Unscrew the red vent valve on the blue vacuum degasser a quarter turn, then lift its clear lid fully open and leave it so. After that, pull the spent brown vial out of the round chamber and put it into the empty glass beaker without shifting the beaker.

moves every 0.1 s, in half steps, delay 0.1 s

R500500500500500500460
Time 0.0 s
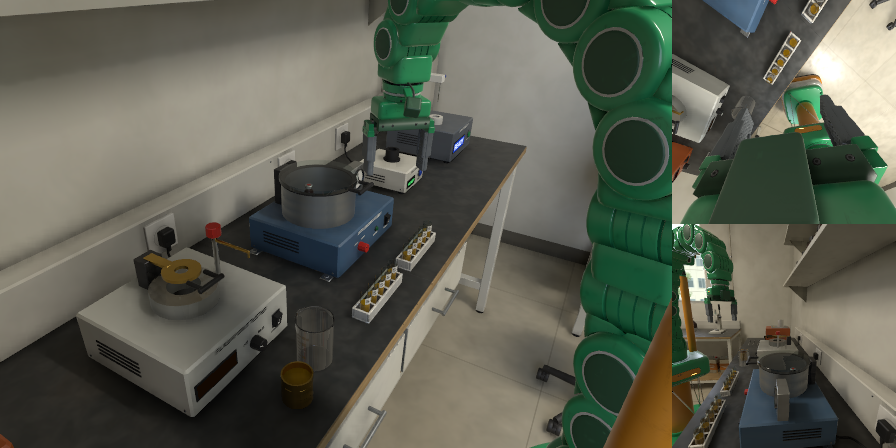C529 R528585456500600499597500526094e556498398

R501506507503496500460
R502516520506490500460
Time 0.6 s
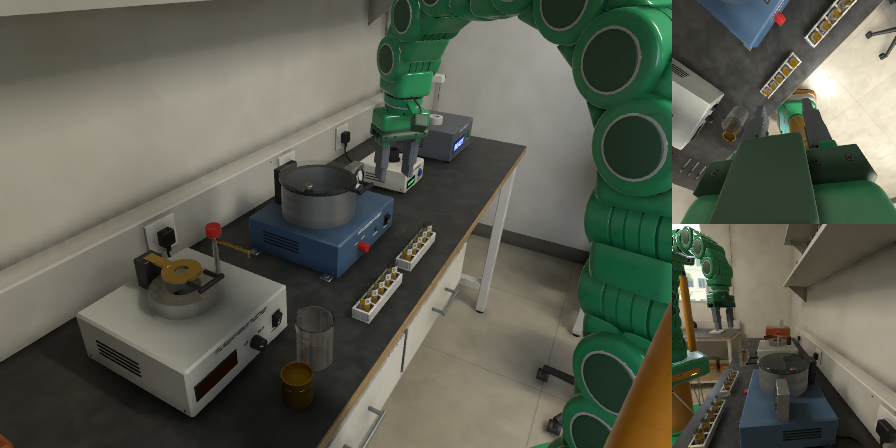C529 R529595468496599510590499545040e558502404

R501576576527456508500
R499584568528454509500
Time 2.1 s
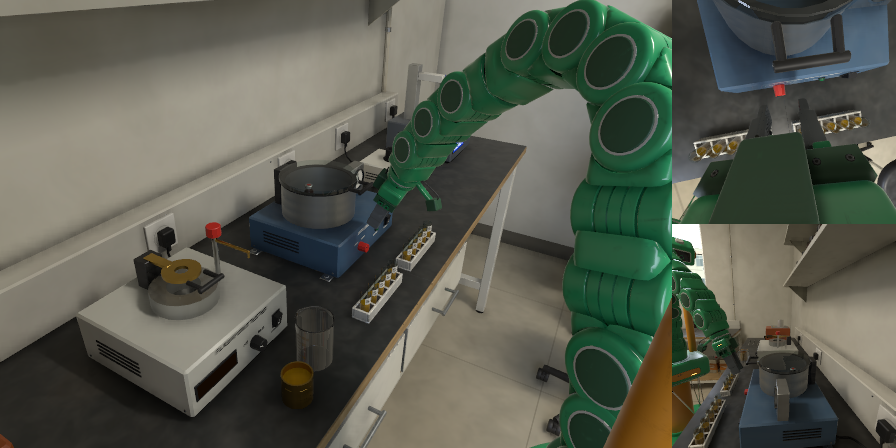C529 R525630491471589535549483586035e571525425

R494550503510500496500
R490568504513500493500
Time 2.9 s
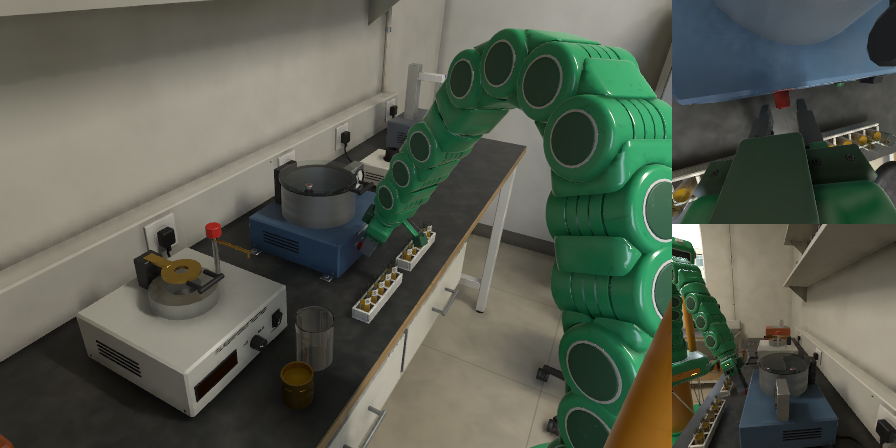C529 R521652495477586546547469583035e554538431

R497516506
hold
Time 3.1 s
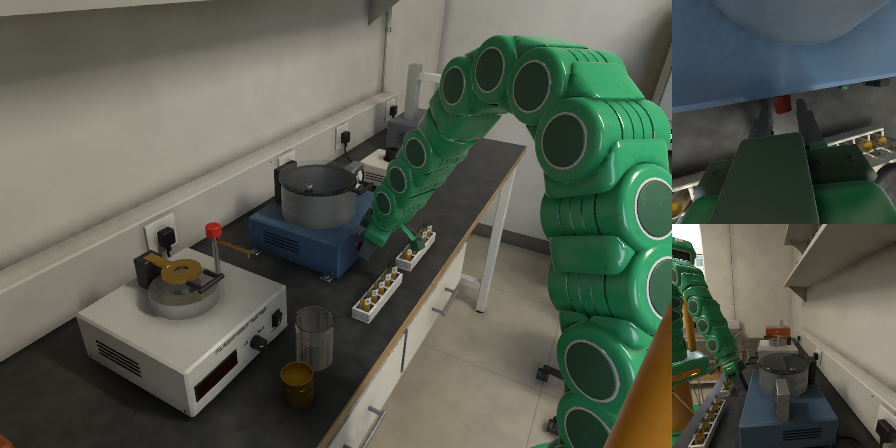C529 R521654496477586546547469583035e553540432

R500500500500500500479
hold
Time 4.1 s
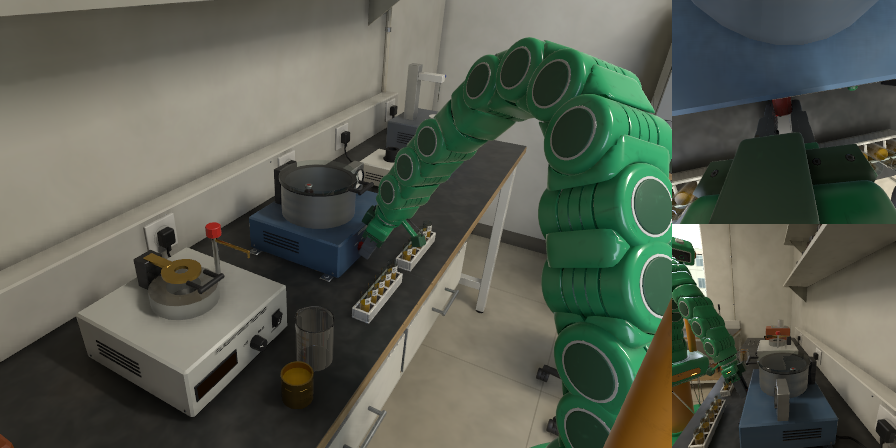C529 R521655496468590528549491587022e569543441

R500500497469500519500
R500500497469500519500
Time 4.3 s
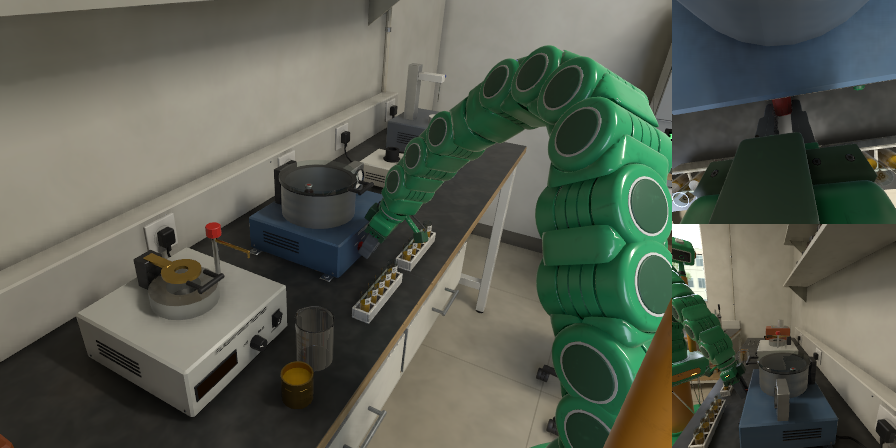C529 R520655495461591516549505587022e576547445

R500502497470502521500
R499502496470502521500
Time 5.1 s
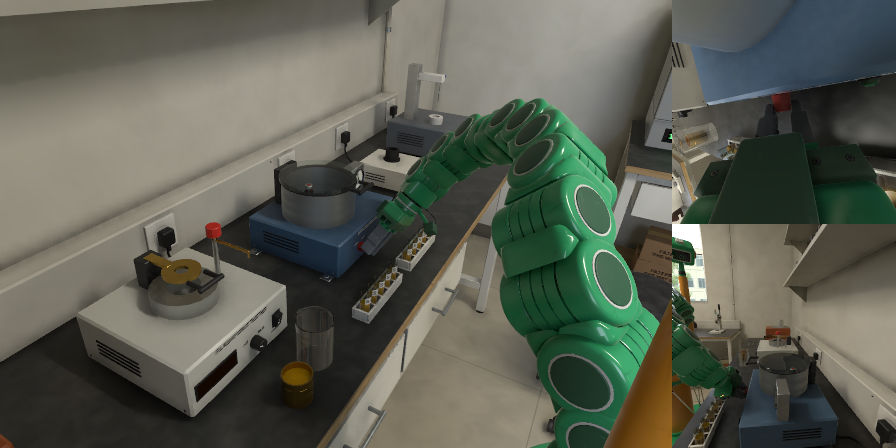C529 R521653494437573474540559570021e581567457

R492506500484500510500
R492506500491502505500
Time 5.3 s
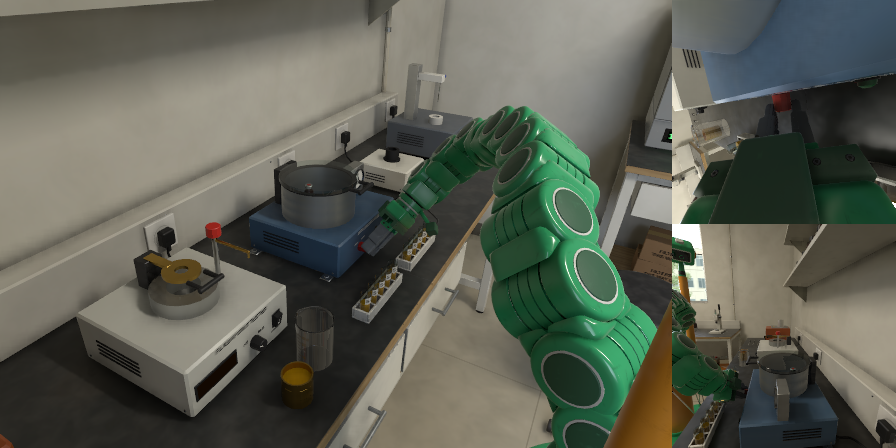C529 R521653494434568469537565566022e581570460

hold
hold
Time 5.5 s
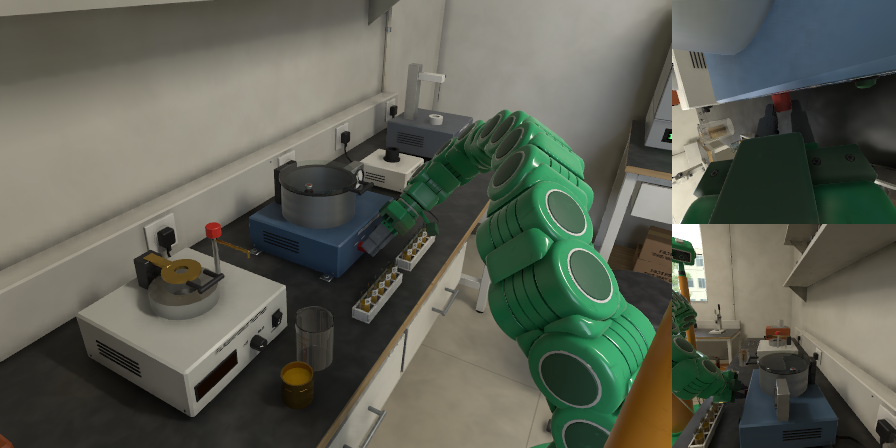C529 R521653494433567468536567565022e581571460

R493506501500500497512
hold
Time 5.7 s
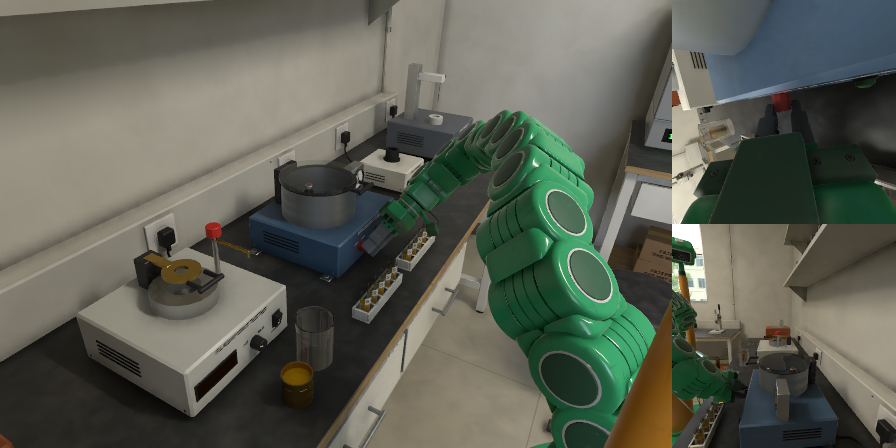C529 R521653494433567468536567565023e581571460

hold
hold
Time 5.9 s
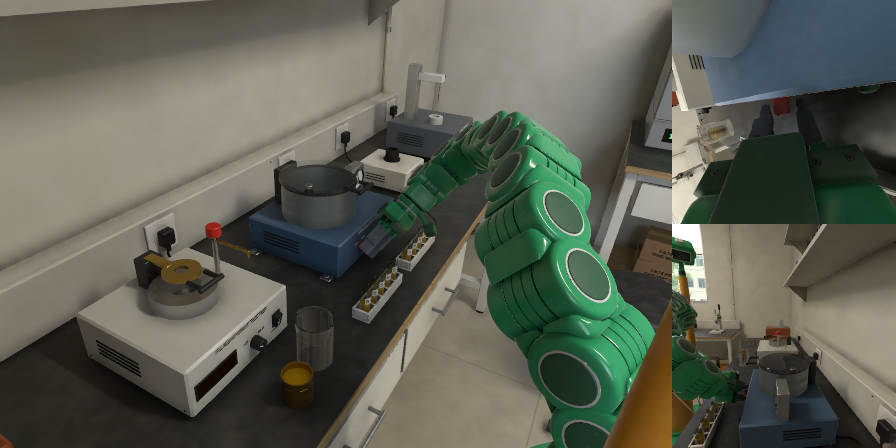C529 R520654494434568468537567565034e580571461

R501498501504500499500
R501500501514500492500
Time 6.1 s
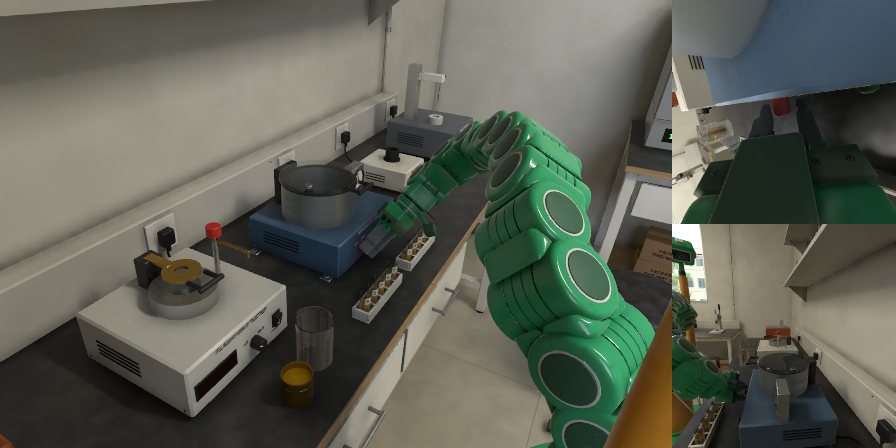C529 R520654494434568469537566566034e580570460

R501502501526500484500
R501502501534500478500
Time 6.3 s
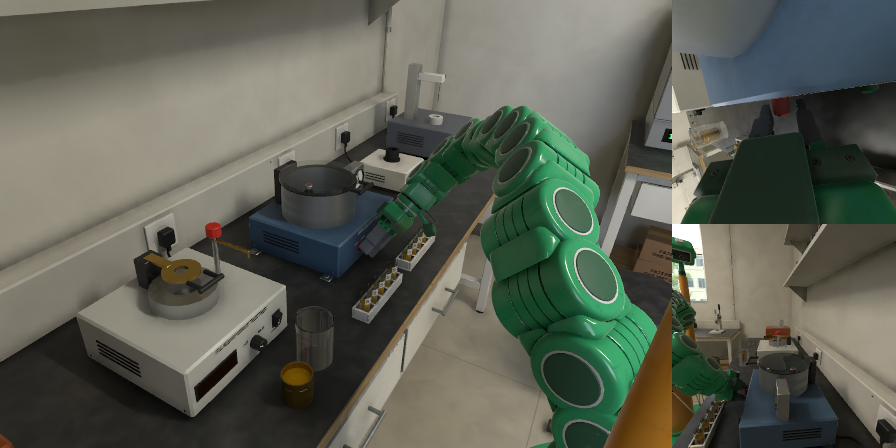C529 R520655494438575476541557571034e581566458

R504498504540500475500
R504498504544500474500
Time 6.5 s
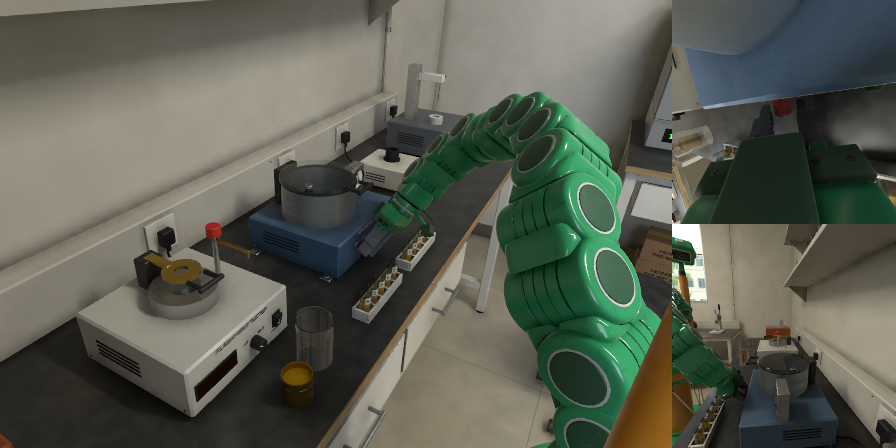C529 R520655494445583488545542579034e582559454

R504496504544500474500
R504498504541500477500
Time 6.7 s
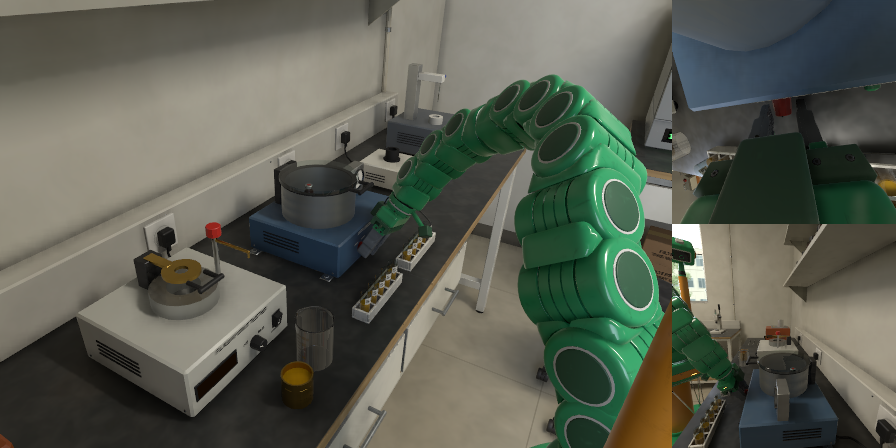C529 R520655495453588502548523585034e580552449

R503496503536500479500
R501498501524502485500
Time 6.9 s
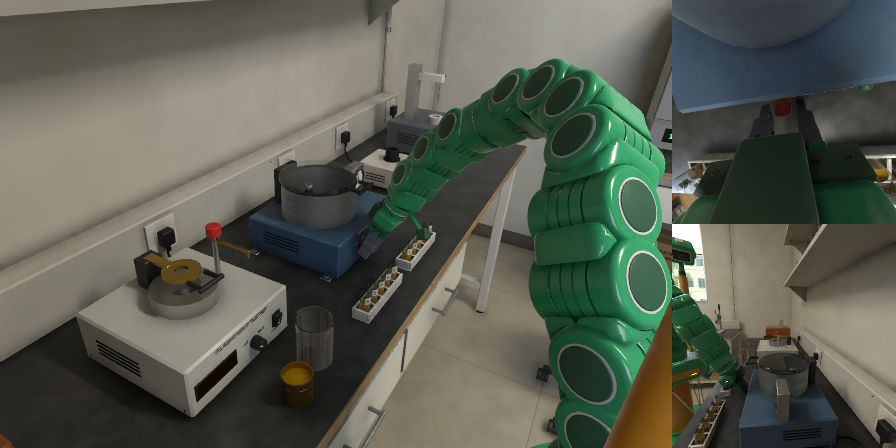C529 R520655495460590515549507587034e576547445

R503500500514500492480
R503500500507500496500
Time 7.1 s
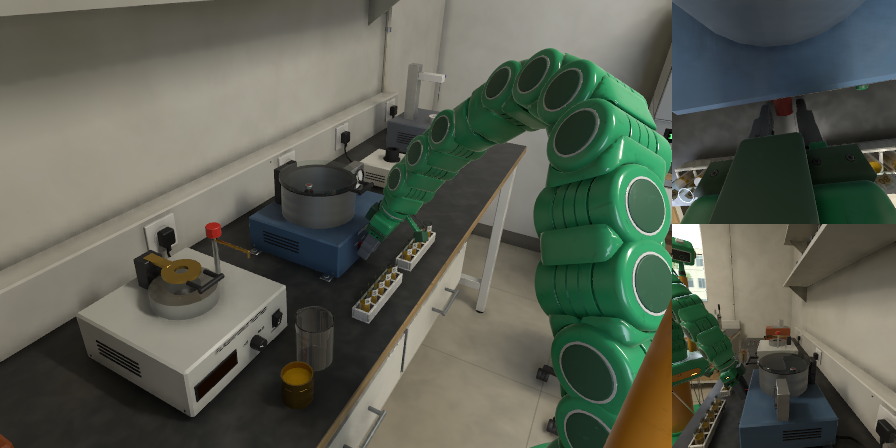C529 R520655495463591520549501587030e574545444

hold
R500500500
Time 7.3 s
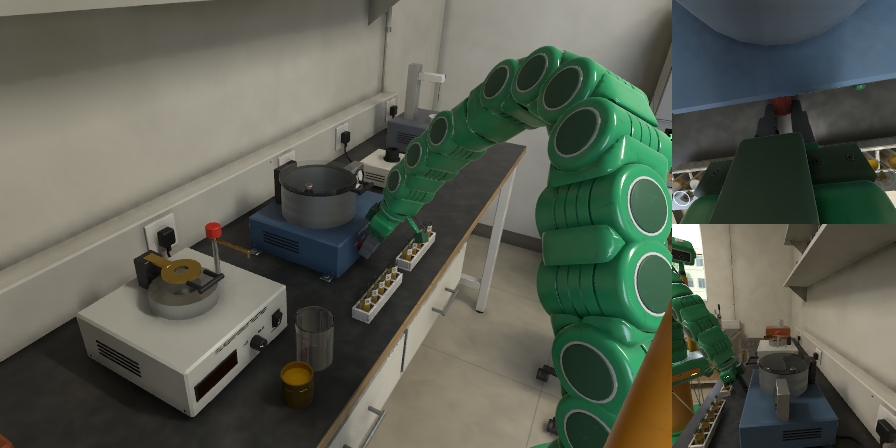C529 R521655495464591521549499587022e573545443

R500500500497500503500
R499500499486500508500
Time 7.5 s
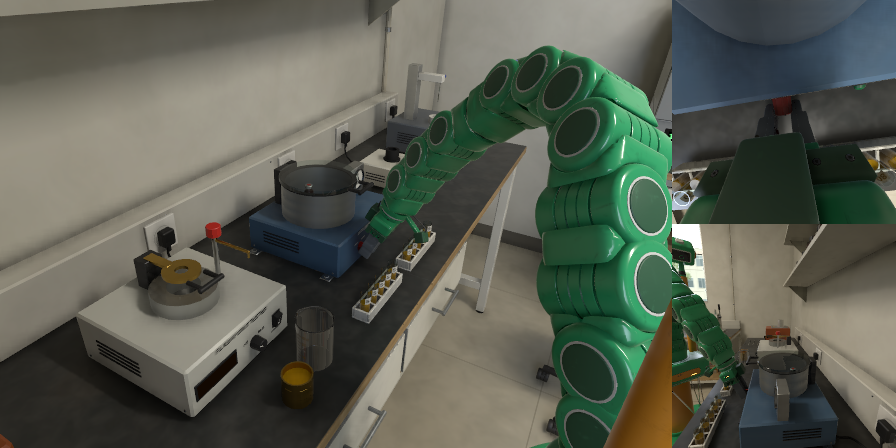C529 R521655495463591521549501587022e574545444

R499500499477500514500
R499502499473500518500
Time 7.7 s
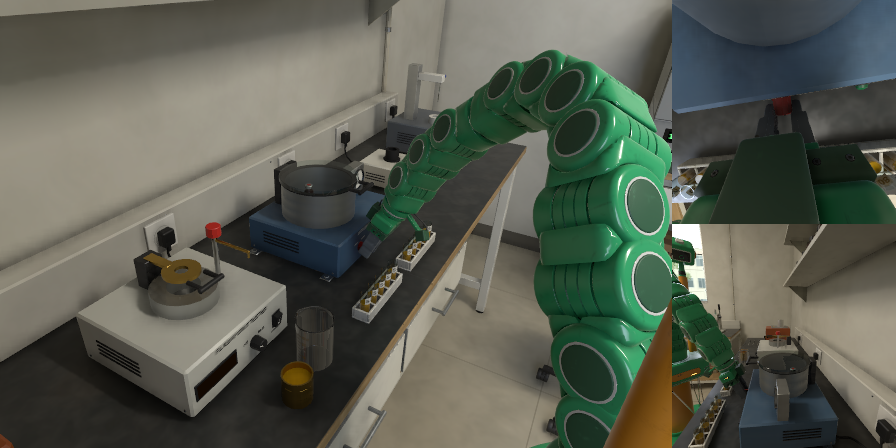C529 R520654495459590512549511587022e578548446

R499502499471502519500
R497502497470502518500
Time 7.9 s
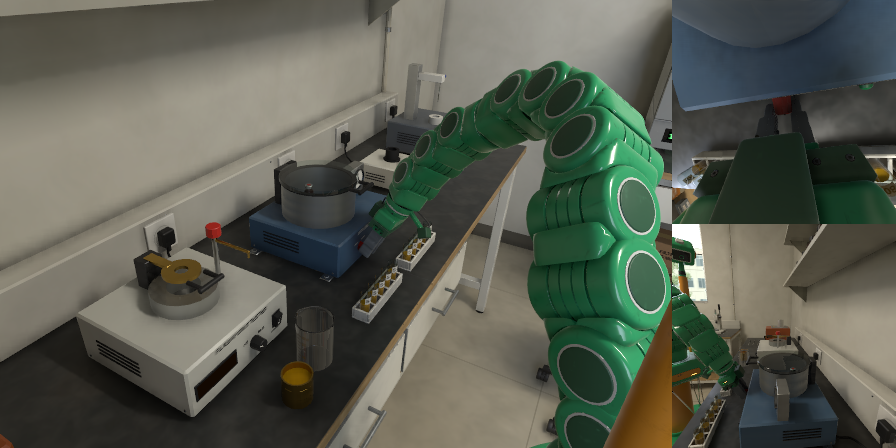C529 R520654495452588501547525585022e581553449

R497502497470502518500
R497504497469502519500
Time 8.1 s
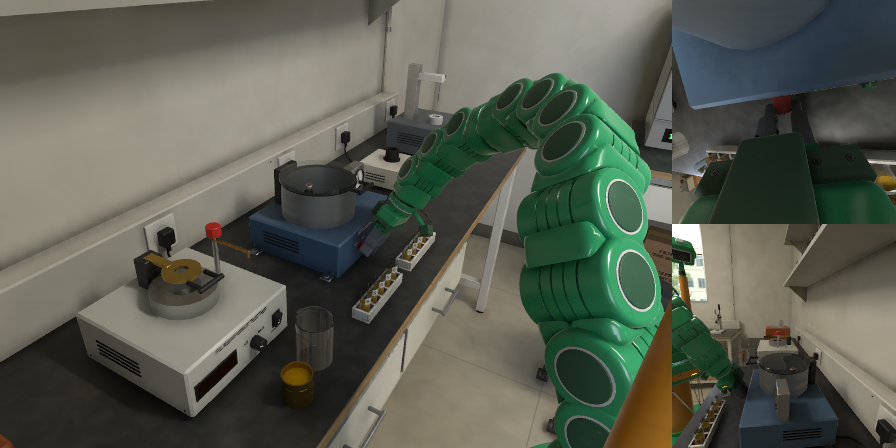C529 R520654494448585493546535582022e582555451

R496504499470502518500
R496504499470500518500
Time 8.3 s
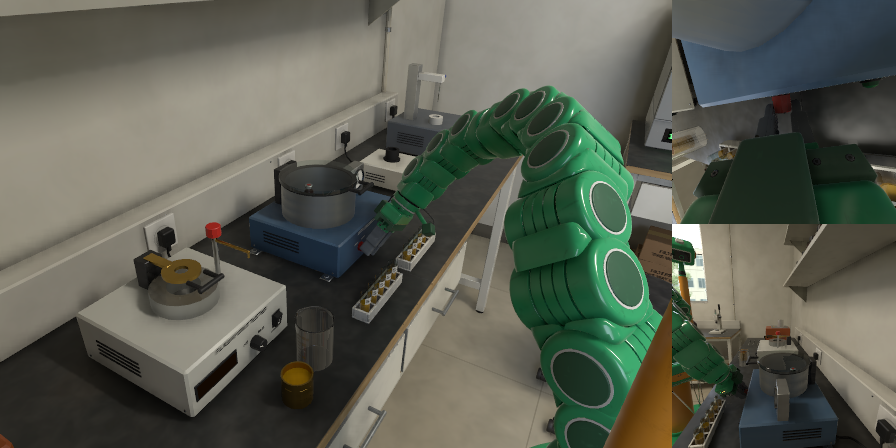C529 R521654494441578481543551575022e582562455

R493504498473500518500
R493506498481502512500e492532527
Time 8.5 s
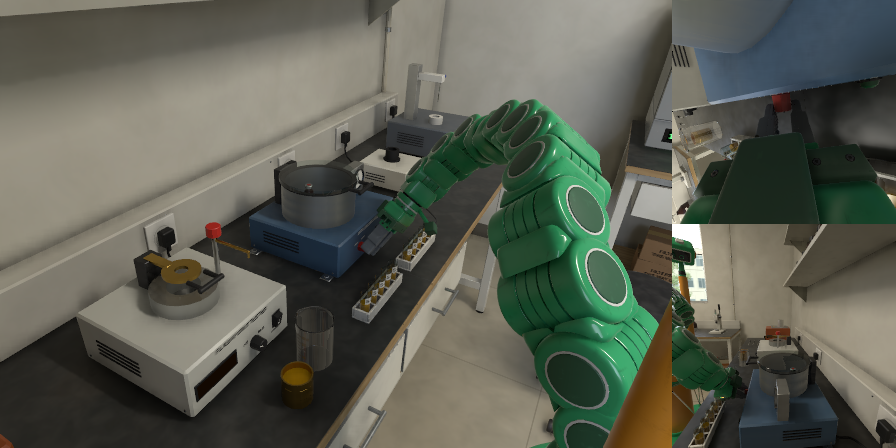C529 R521653494436571472538562569022e581568458

R492506500487502507500e495516521
hold
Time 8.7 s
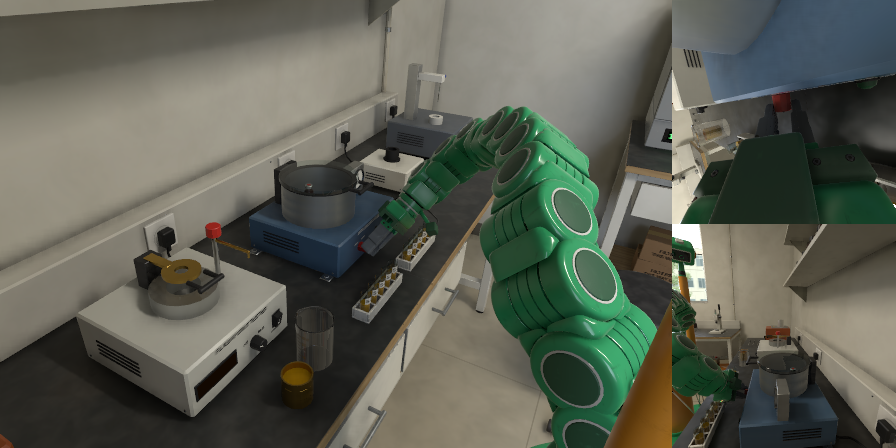C529 R521653494434569470537565567022e581569460

hold
R493506501499500499512
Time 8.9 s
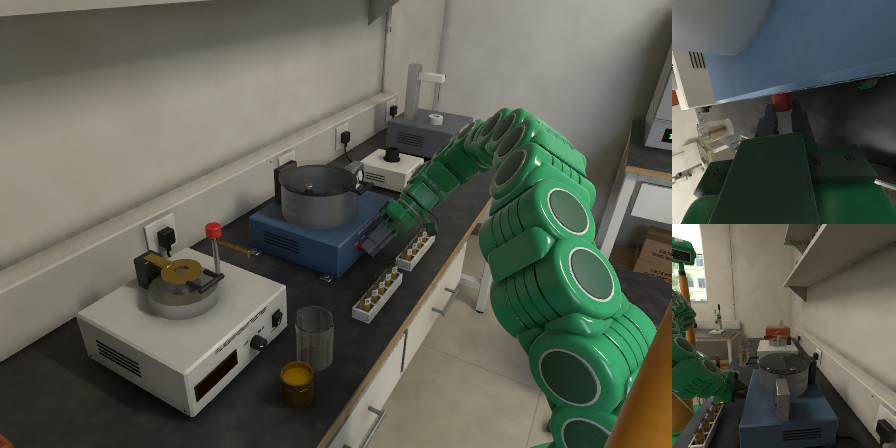C529 R521653494433568469537566565022e581570461

hold
hold
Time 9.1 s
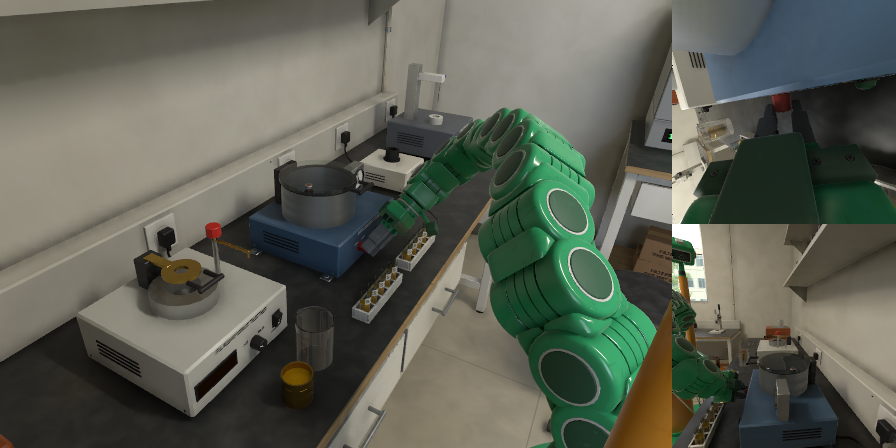C529 R520654494434568468537566565034e580570461

R497500500500502500500
R500498500
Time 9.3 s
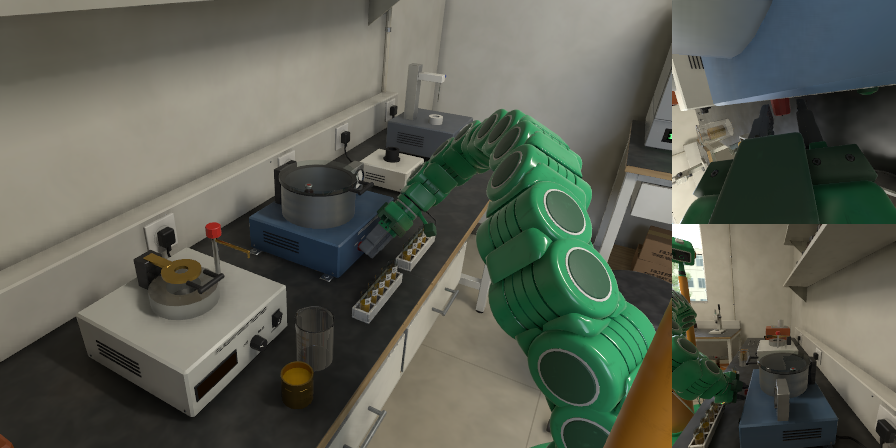C529 R520654494434568468537566565034e580570461

R511488503
R527470510500500500540
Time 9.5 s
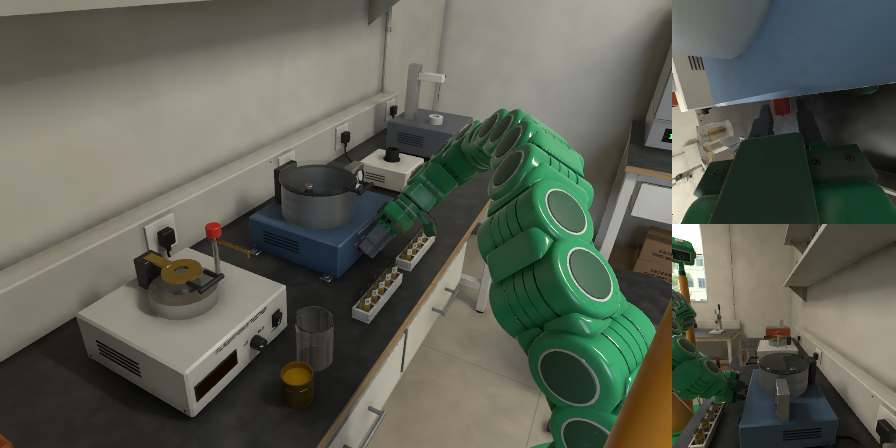C529 R521653494434568469537566565034e581570461

R531456515509500497540
R524448513521502493540e536430479
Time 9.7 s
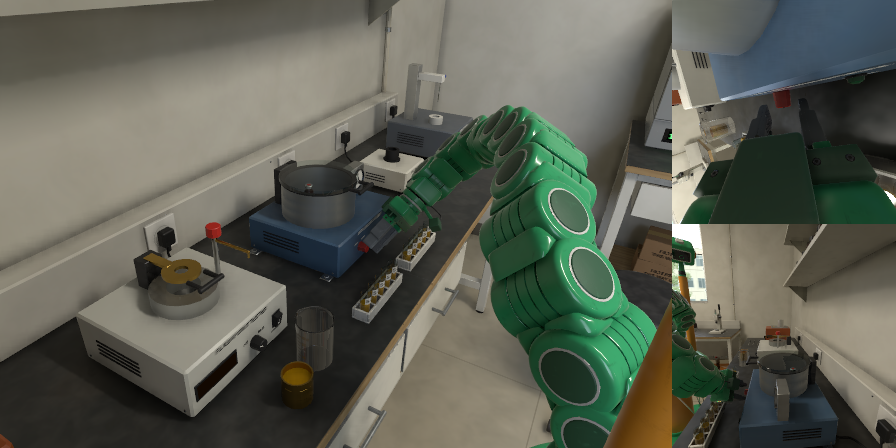C529 R524648496434569470538564567054e583566460

R515444510530502491536e536410468
R511442506536502488500e523402455
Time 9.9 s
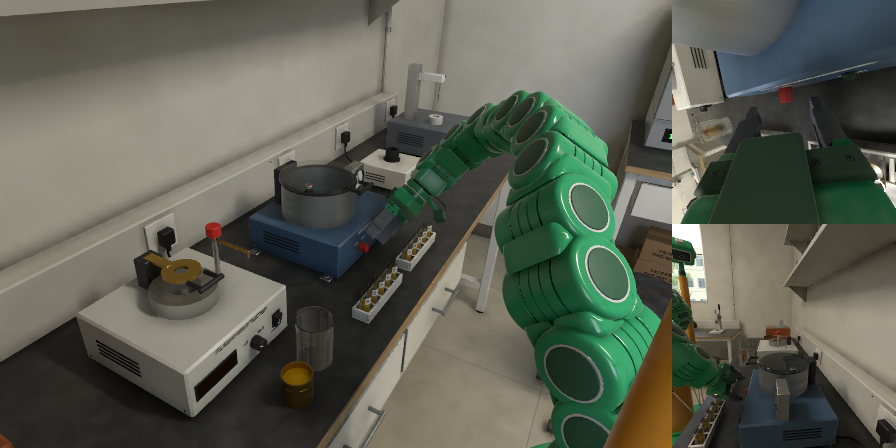C529 R525644497435573477540558571075e586561459

R504444504541504488500e510400441
R501440501546504487500e499402429
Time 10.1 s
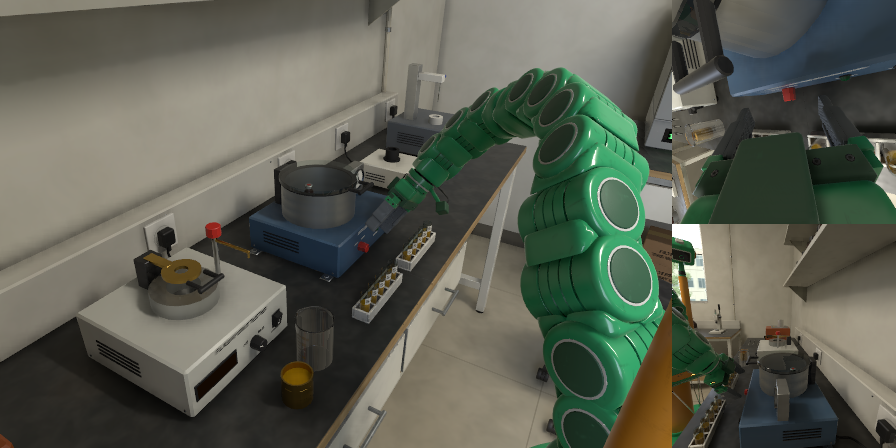C529 R526638498439578488543545578090e588551454

R503440500547504483500
R497438503546504484500
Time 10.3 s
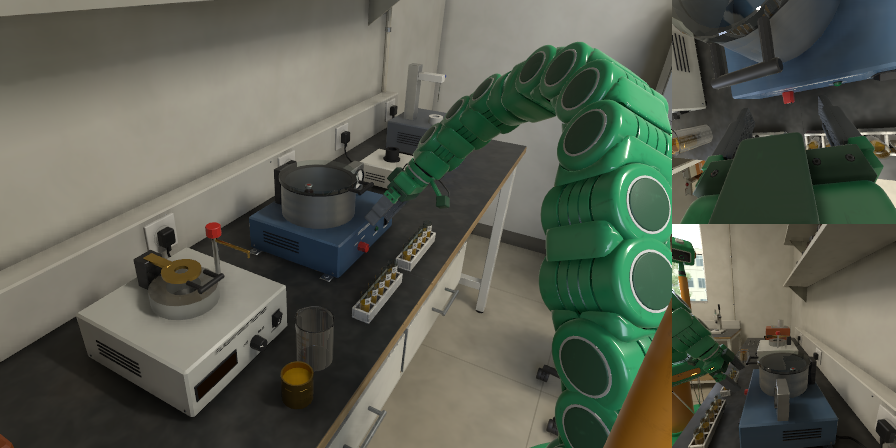C529 R526630498444583508547523585090e587535442

R489440508541504488500
R477454517530504491500
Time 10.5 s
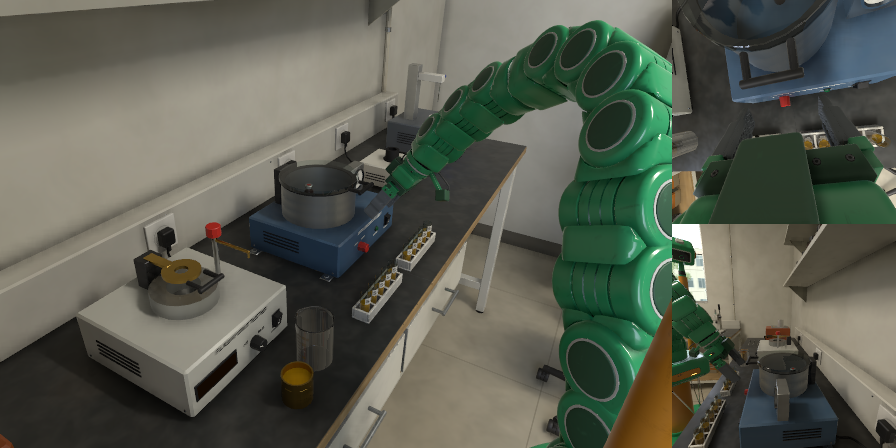C529 R525625498447583519548511587090e587532438

R463470522514502495500
R461486520504500499500
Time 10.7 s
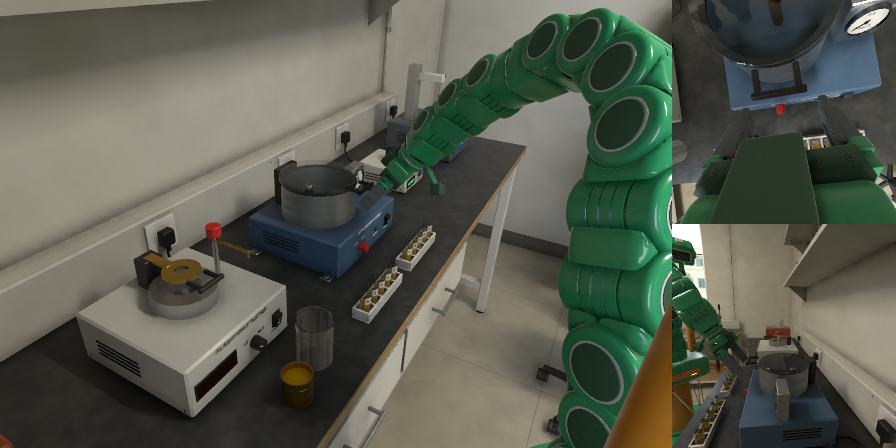C529 R521620501450582528550501587090e581526433

R469492516503500500469
R481494510
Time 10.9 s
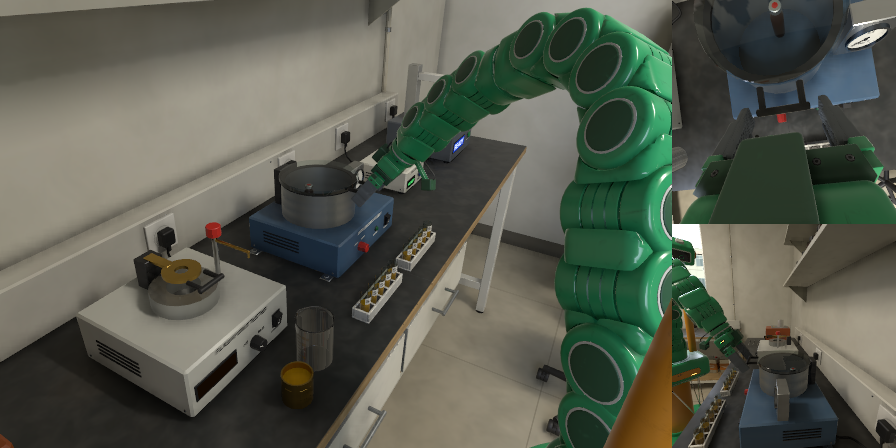C529 R517619503450582528549500587088e577527434

hold
hold
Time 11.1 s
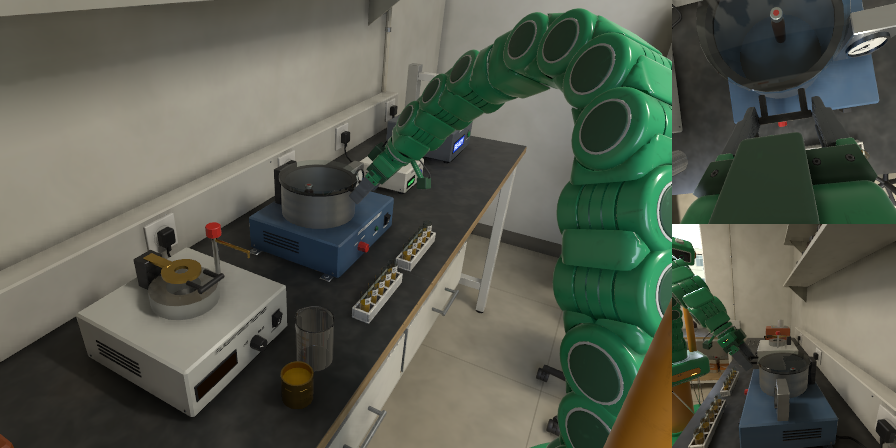C529 R516619504451582529550499587066e577527434

hold
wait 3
R497478500500500503500
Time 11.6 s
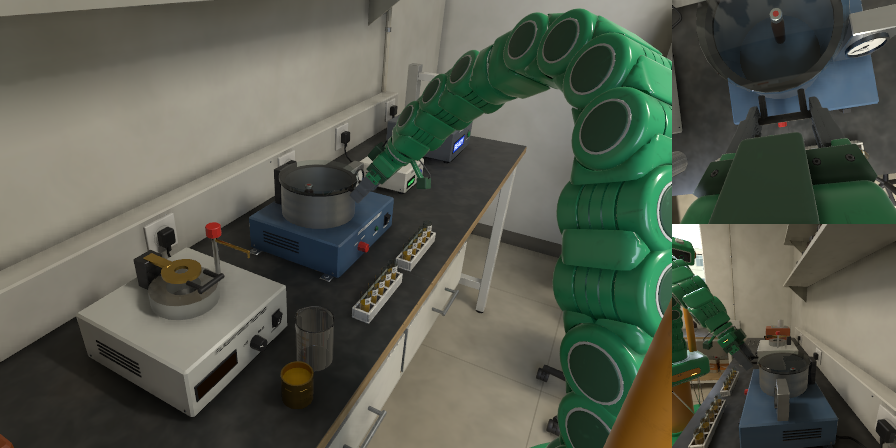C529 R516619504450582529550499587066e577527434

R496456501501500504500
R491430505504500507500
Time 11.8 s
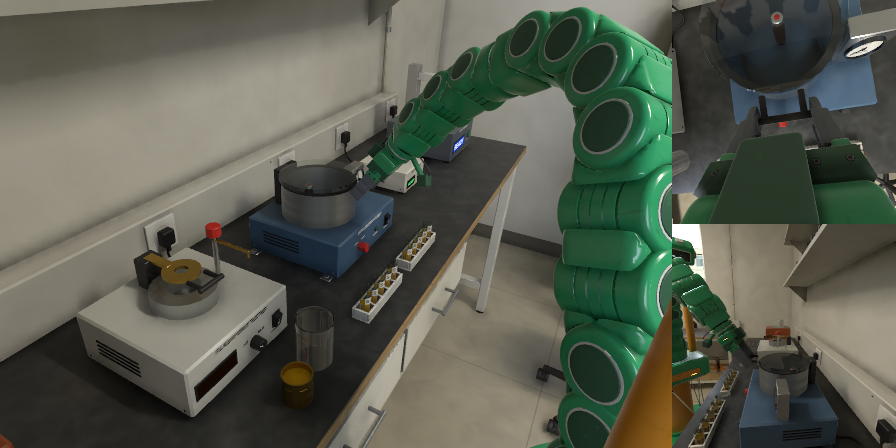C529 R516616504450582528549500587066e577526434

R484412510510500510500
R473400515511500512500
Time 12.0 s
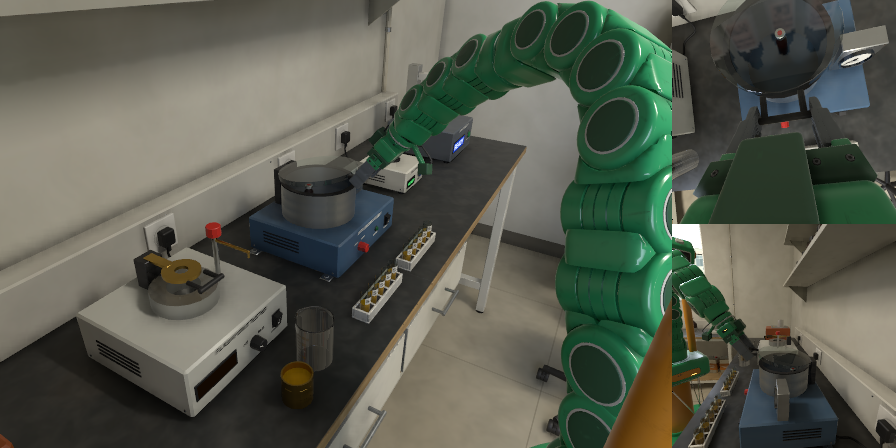C529 R515608504447580529550501587066e578523432

R464398521511500512500
R454402525510500513500
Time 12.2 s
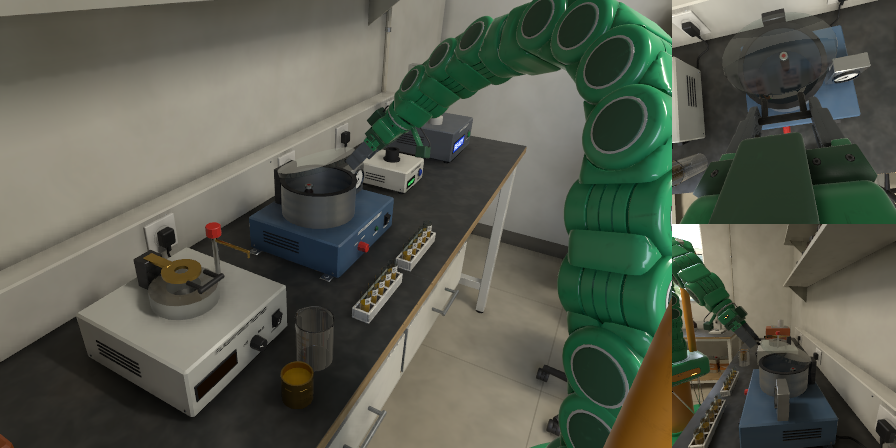C529 R512597506444577532550500587066e578519429

R447404529510498513500
R439412534510500513500
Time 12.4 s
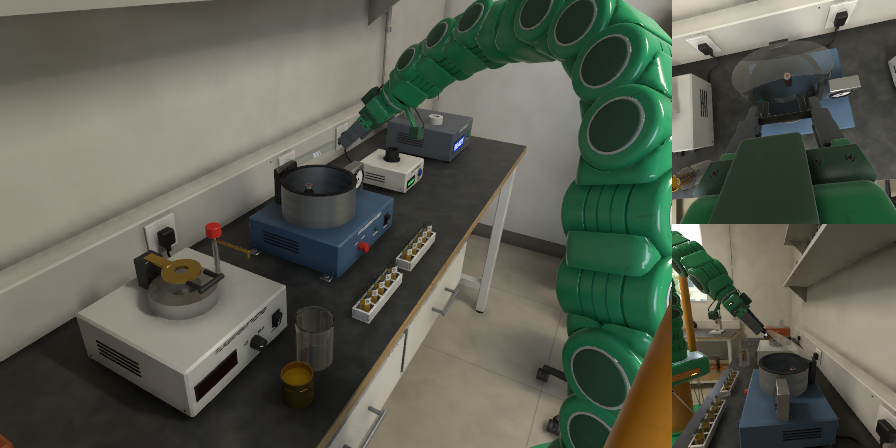C529 R506583510440573534550500587066e575515429

R431418538510500513500
R423426541510500513500
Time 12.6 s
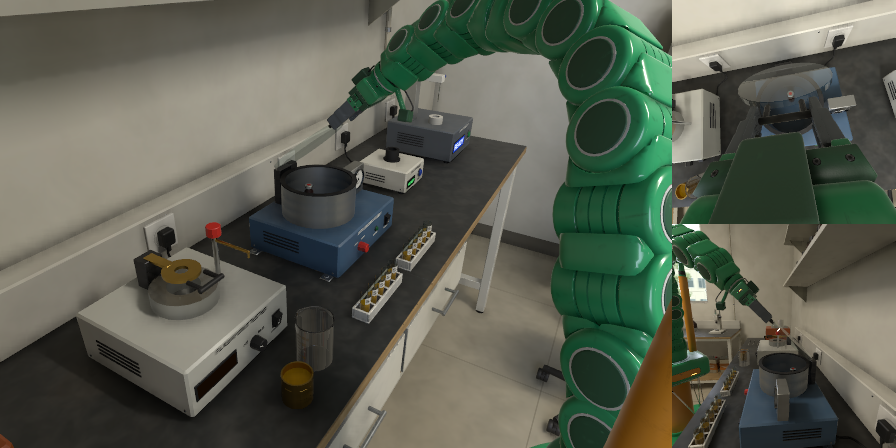C529 R499574514437569536550500587066e570514430

R416434545511500514500
R410444548511500514500
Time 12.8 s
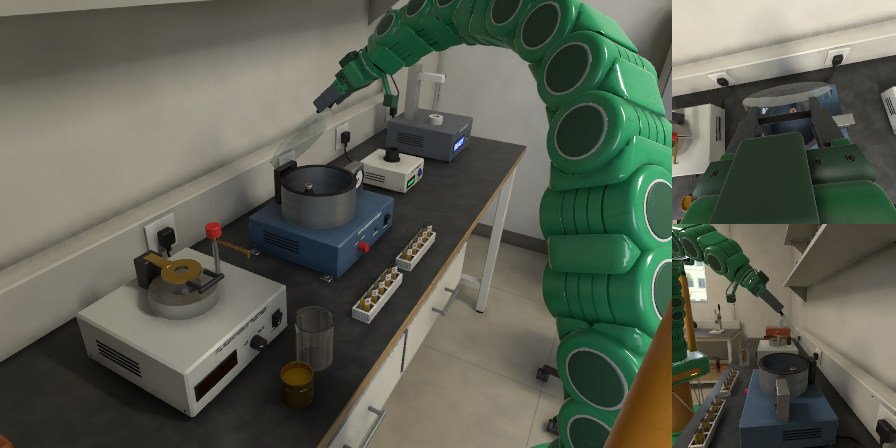C529 R490567519434565538550500587066e564515433

R409456549510498513500
R403466552510498513500
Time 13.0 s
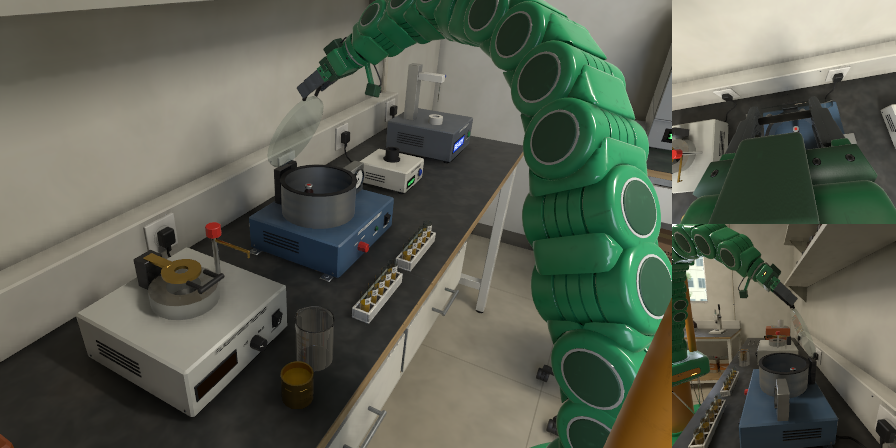C529 R480562525432562539550500587066e556519437

R401476550510500513500
R411488544510500513500
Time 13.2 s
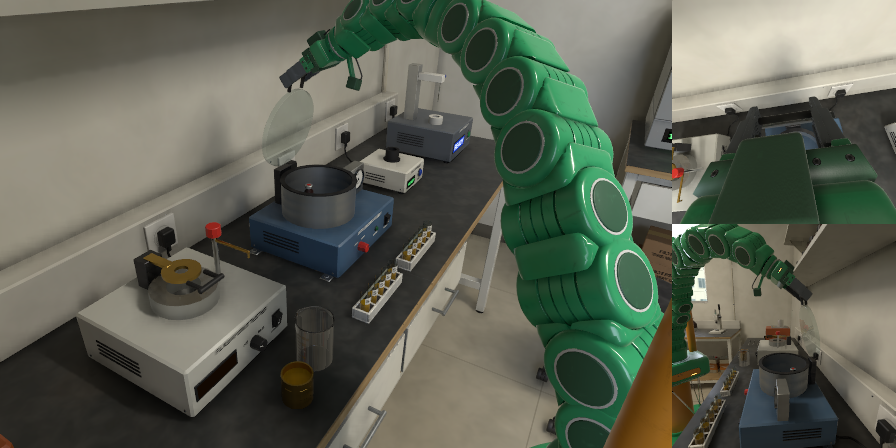C529 R470559531429557541550500587066e548524442

R423496535508500511500
R440500524505500509500
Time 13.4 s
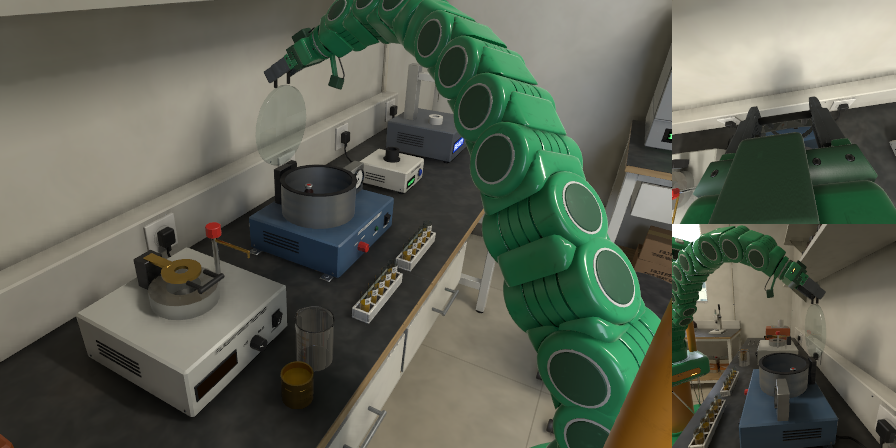C529 R462559535427553542550500587066e542530446

R454502516
R464502509503500503500
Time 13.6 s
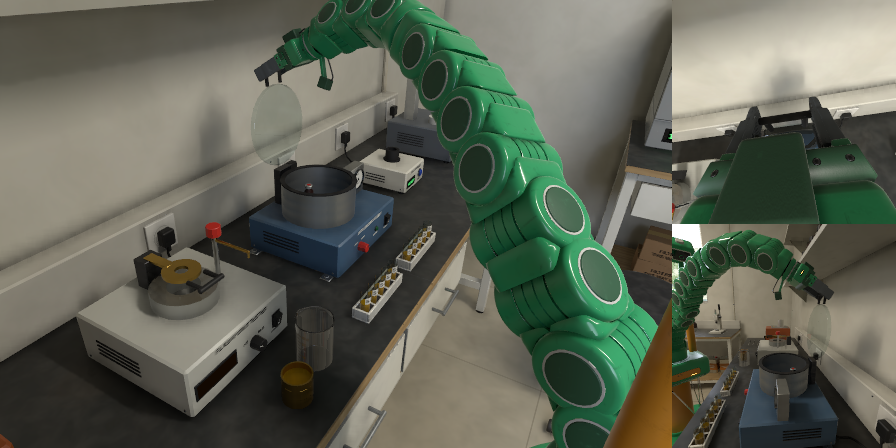C529 R459559537426552543550500587066e539532447

R470502507503500503500
R479500501
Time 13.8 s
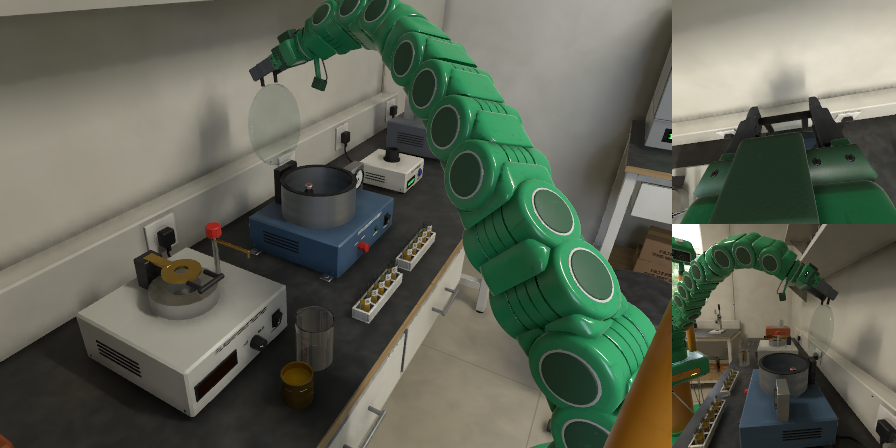C529 R456560539426551543550500587066e536535449

hold
hold
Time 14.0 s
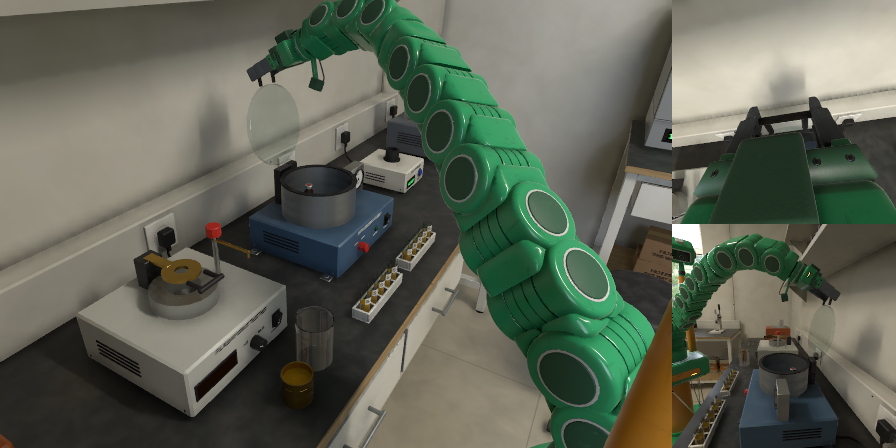C529 R455560540425551543550500587066e535536450

R492498491501498501500
hold
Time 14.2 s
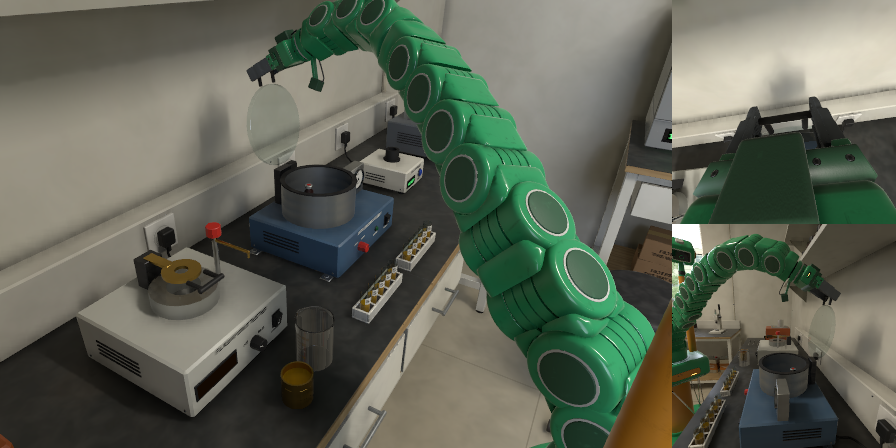C529 R455560540425550543550500587066e535536450

hold
R492498491500498500524
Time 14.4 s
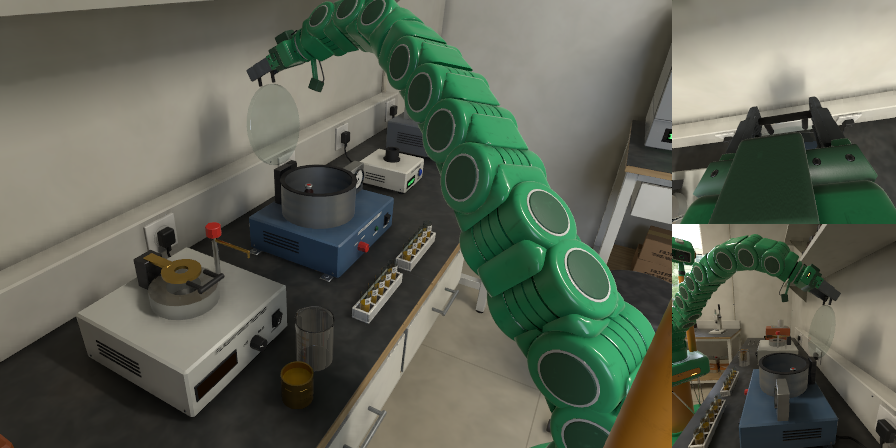C529 R455560540425550543550500587066e535536450

hold
hold
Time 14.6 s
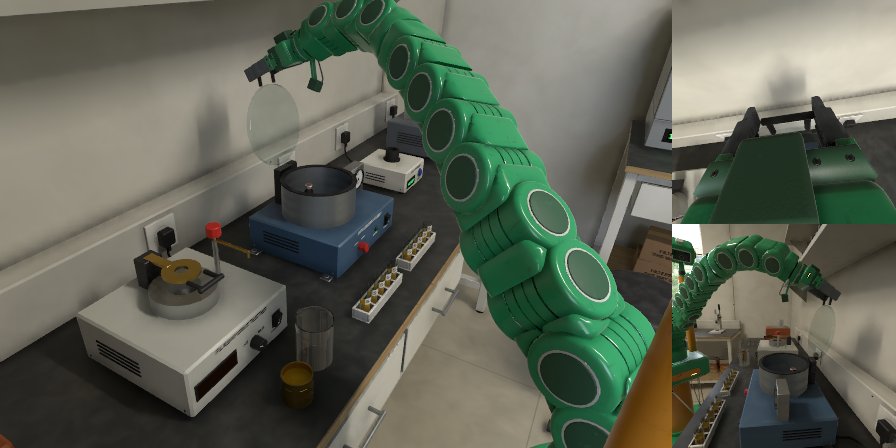C529 R454560539425550543549500587087e535536450

hold
R504498499
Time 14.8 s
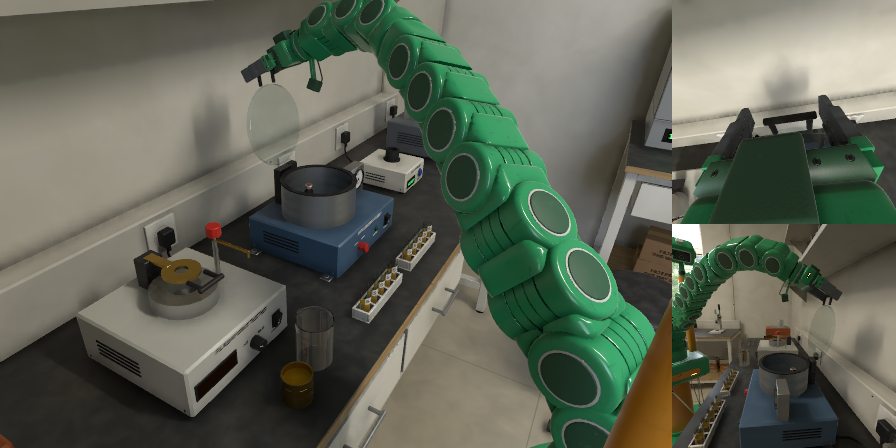C529 R454560539425550543549500587090e535536450

R521486491
R543476481
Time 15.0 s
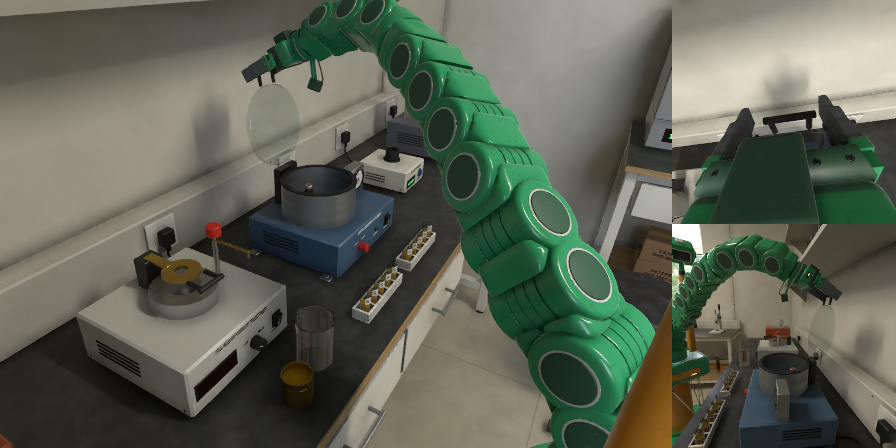C529 R456558538425550543549500587090e537534448

R560484470502492490500
R567504463502484479460
